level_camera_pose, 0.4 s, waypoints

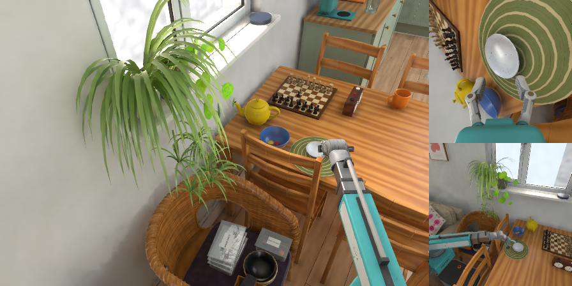R 431 1103 1055, 2 74 67, -2 67 -74, 48. Camera 1194, -5 70 72, 100 7 0
R608776514502574567498567426048

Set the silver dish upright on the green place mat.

R608765514502575566498566425048
